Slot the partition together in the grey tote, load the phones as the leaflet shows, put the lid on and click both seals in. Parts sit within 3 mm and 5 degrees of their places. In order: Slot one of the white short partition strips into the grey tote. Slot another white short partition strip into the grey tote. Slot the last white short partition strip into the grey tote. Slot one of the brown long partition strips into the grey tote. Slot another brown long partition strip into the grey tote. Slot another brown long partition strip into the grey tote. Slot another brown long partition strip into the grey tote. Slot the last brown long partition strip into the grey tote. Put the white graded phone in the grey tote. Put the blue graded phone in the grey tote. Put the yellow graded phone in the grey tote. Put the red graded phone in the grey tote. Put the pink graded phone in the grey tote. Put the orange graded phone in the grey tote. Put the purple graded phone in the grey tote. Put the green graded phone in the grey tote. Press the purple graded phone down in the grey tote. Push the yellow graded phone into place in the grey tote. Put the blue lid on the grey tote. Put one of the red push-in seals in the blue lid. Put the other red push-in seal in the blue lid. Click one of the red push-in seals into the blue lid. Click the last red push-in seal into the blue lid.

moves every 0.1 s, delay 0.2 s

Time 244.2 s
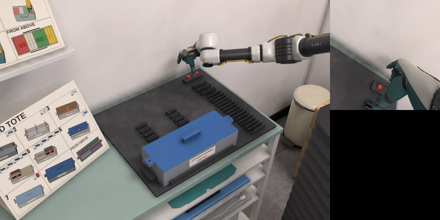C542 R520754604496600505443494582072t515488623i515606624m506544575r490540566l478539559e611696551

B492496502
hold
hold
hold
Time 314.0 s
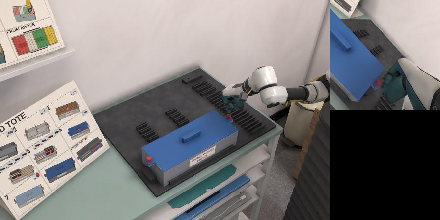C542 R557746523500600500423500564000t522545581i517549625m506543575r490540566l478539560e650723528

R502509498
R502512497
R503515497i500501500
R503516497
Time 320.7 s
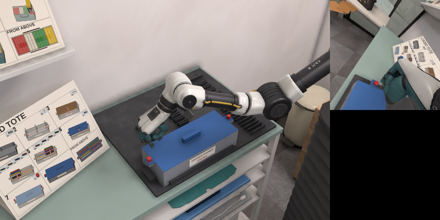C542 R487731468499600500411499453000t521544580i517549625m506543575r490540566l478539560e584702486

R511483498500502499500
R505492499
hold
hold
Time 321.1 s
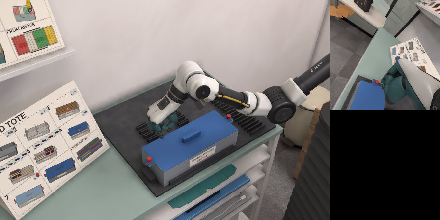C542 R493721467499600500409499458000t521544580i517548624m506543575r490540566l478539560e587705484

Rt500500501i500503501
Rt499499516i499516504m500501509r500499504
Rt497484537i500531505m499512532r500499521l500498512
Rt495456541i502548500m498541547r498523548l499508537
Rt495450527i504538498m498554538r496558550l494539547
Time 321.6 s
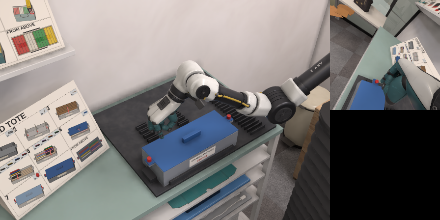C542 R493721467500600500409500458000t521544590i517556627m506543580r490539569l478538560e587705484

Rt497460507i504529495m499548518r497560532l493561531
Rt499481498m500527503r500543508l496553507
Rt500492498m500512500r501519498l499528495
Rr501509498l501510495
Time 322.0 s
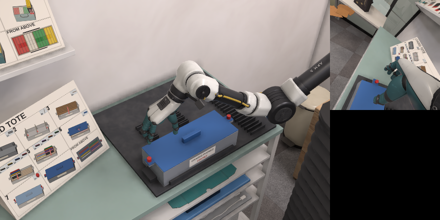C542 R493721467500600500409500457092t516493624i520602626m504598626r487594623l472584610e587705484

Rr500504499l500506497
hold
Rl499504498
hold
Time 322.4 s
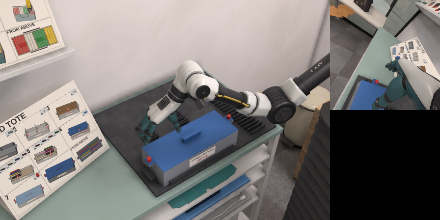C542 R493721467500600500409500457096t515488623i521606624m504606626r488607621l473601604e587705484

hold
hold
hold
hold
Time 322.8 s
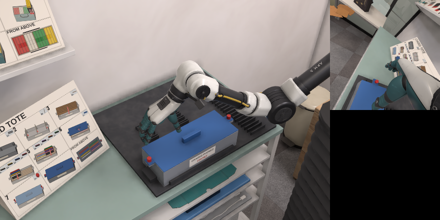C542 R493721467500600500409500458096t515488623i521606624m504606626r488607622l472604602e587705484

hold
hold
hold
hold
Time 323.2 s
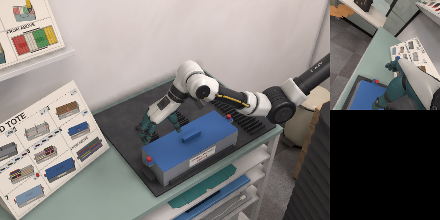C542 R493721467500600500409500458096t515488623i521606624m504606626r488607622l472604602e587705484

done
